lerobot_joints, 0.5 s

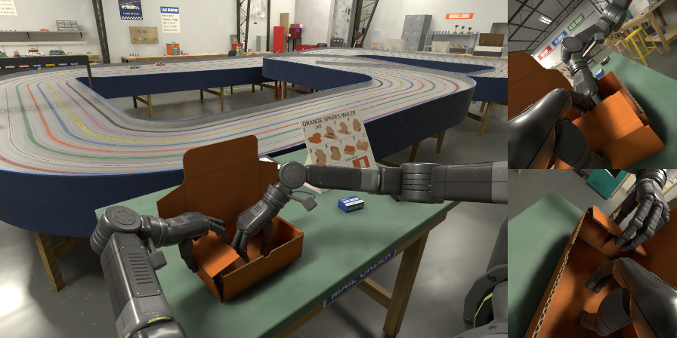R joints 63 25 -67 75 85 -59 -39, 530 -28 19, 1 4 -100, 21 98 4, 36, tips 15 21 125, 24 72 126, 6 72 125, -10 40 66, -22 39 60. L joints 49 16 -18 63 87 -90 -73, 542 91 78, -1 -44 -90, 1 90 -44, 69, tips 14 2 124, 24 -83 125, 6 -81 125, -10 -43 57, -22 -41 52. Torso joints 277. Base. Camera 64 376 534, 69 -59 -42, -65 -76 1
{"right_j1.pos": 62.9, "right_j2.pos": 24.5, "right_j3.pos": -66.7, "right_j4.pos": 75.5, "right_j5.pos": 84.6, "right_j6.pos": -59.3, "right_j7.pos": -39.1, "right_grip.pos": 38, "right_thumb_x.pos": 15.4, "right_thumb_y.pos": 20.8, "right_thumb_z.pos": 124.5, "right_index_x.pos": 23.9, "right_index_y.pos": 71.6, "right_index_z.pos": 125.7, "right_middle_x.pos": 6.0, "right_middle_y.pos": 72.0, "right_middle_z.pos": 125.1, "right_ring_x.pos": -10.1, "right_ring_y.pos": 40.3, "right_ring_z.pos": 66.2, "right_little_x.pos": -21.6, "right_little_y.pos": 39.2, "right_little_z.pos": 59.5, "left_j1.pos": 48.7, "left_j2.pos": 15.6, "left_j3.pos": -17.8, "left_j4.pos": 63.0, "left_j5.pos": 86.7, "left_j6.pos": -90.3, "left_j7.pos": -73.4, "left_grip.pos": 72, "left_thumb_x.pos": 14.2, "left_thumb_y.pos": 2.4, "left_thumb_z.pos": 124.4, "left_index_x.pos": 23.7, "left_index_y.pos": -82.5, "left_index_z.pos": 125.3, "left_middle_x.pos": 6.1, "left_middle_y.pos": -80.9, "left_middle_z.pos": 125.1, "left_ring_x.pos": -10.2, "left_ring_y.pos": -42.6, "left_ring_z.pos": 57.4, "left_little_x.pos": -21.9, "left_little_y.pos": -41.5, "left_little_z.pos": 52.0, "t1.pos": 277.3, "forward.pos": 0.0, "left.pos": 0.0, "turn_left.pos": 0.0}

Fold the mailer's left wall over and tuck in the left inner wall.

{"right_j1.pos": 61.4, "right_j2.pos": 24.5, "right_j3.pos": -66.6, "right_j4.pos": 74.7, "right_j5.pos": 85.2, "right_j6.pos": -58.0, "right_j7.pos": -41.0, "right_grip.pos": 33, "right_thumb_x.pos": 14.5, "right_thumb_y.pos": 24.2, "right_thumb_z.pos": 124.7, "right_index_x.pos": 23.8, "right_index_y.pos": 71.2, "right_index_z.pos": 125.7, "right_middle_x.pos": 6.8, "right_middle_y.pos": 72.1, "right_middle_z.pos": 125.8, "right_ring_x.pos": -10.1, "right_ring_y.pos": 40.4, "right_ring_z.pos": 66.8, "right_little_x.pos": -21.5, "right_little_y.pos": 38.9, "right_little_z.pos": 59.7, "left_j1.pos": 51.1, "left_j2.pos": 16.1, "left_j3.pos": -23.7, "left_j4.pos": 65.7, "left_j5.pos": 79.3, "left_j6.pos": -90.3, "left_j7.pos": -68.9, "left_grip.pos": 21, "left_thumb_x.pos": 16.0, "left_thumb_y.pos": -34.6, "left_thumb_z.pos": 121.6, "left_index_x.pos": 22.8, "left_index_y.pos": -66.8, "left_index_z.pos": 123.3, "left_middle_x.pos": 6.1, "left_middle_y.pos": -68.8, "left_middle_z.pos": 122.1, "left_ring_x.pos": -10.1, "left_ring_y.pos": -43.0, "left_ring_z.pos": 57.5, "left_little_x.pos": -21.0, "left_little_y.pos": -41.6, "left_little_z.pos": 52.4, "t1.pos": 276.8, "forward.pos": 0.0, "left.pos": 0.0, "turn_left.pos": 0.0}
